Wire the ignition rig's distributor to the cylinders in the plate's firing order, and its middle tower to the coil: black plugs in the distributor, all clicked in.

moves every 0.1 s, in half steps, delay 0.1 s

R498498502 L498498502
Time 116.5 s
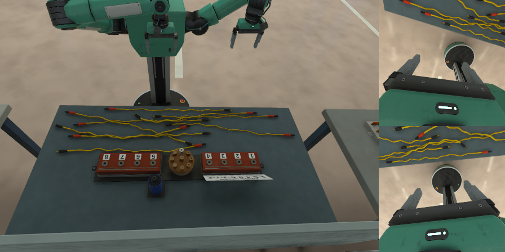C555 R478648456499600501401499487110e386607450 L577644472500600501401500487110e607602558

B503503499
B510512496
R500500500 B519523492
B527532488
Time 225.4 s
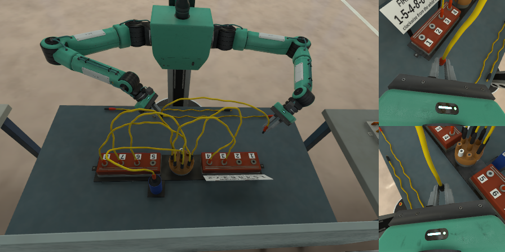C555 R479698398562573471457500410015e360649450 L604700387441572464447500585015e661656497

R491500455498552498500 L413508458498452502500
R499500456500552500500 L421506458498452502500
R513498455500552500500 L435506461498450500500
R528498452498552500500e567494435 L447508460498452500500e473474430
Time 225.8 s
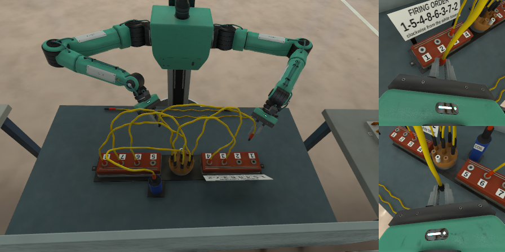C555 R478699388547572449426500432015e363649447 L586702377457571444420499560015e658654489

R545500439498548500500e586494424 L458508445498456502500
R555504426498542498500e600500423 L467510429500460502500
R560510416500528498500 L473512426500472500500
R558512416500516500500 L479512434500484500500
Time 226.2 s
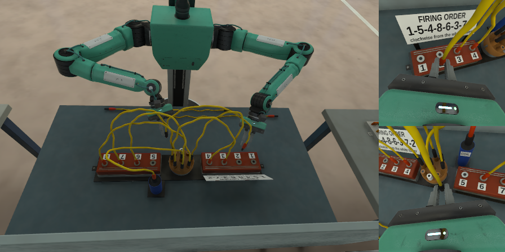C555 R489700373528572436408500461015e381648431 L577705363477571433405500532015e651649472

R543518439498508500500 L487518457500490500500
R527524466498504500500 L492524477
R511516487 L495514492
hold
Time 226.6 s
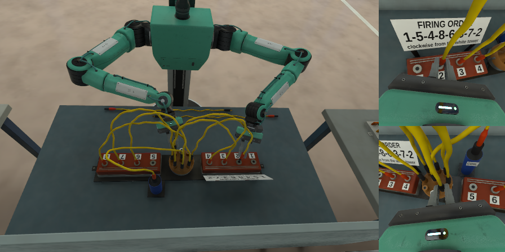C555 R498705360523571434406500466015e396652422 L575710354481571432404500527015e645651461

hold
L498498502
hold
R498502502 L498500502
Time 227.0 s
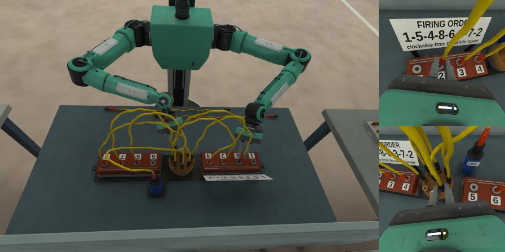C555 R498705360524571434406500466015e396652422 L575710354481571432404500527015e645651461

R498508502 L500504502
R498512504e504500498 L500510502
R498512502e504500498 L500512502
R498510502e502510498 L498512504
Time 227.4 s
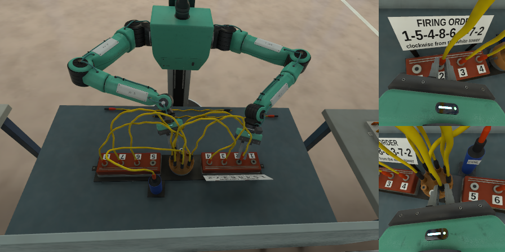C555 R497707360523571434406500466015e396652422 L575712354481571432404500527015e645651460

R498512502e502510498 L498516504
R498510502e502510498 L498516502
L498510502
R498508502 L498504502
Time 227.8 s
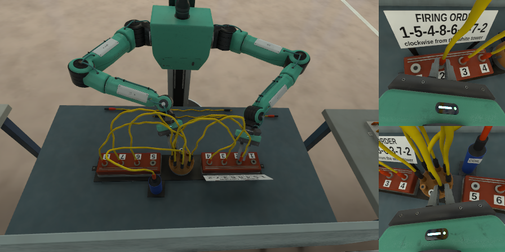C555 R497709360524571434406500466015e396654422 L575715354481570432404500527015e644653460

hold
hold
R498514502504500500500 L498512502
R498522502506500500500 L498522502502500500500
R498524502506500502500 L498528502504500500500
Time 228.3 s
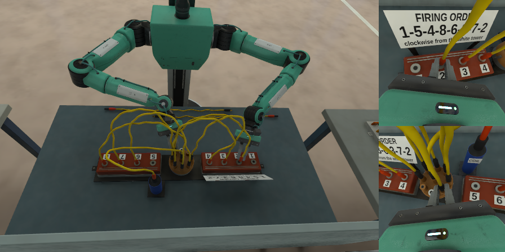C555 R497710360524571434406500466015e396654422 L575716354481570431404500527015e644654460

R498528504506500502500 L498530504506500498500e491502487
R498534504508500503500 L498534504508500499500
R498538504510500503500 L498538504510500499500
R498542504 L500544504512500499500
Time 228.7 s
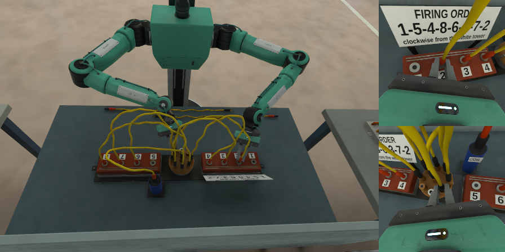C555 R497710360524571434406500466015e396655422 L575717354482570431404501526015e644654459

R498538504510500505500 L500542504512500499500
L500536504
hold
R498538504512500503500
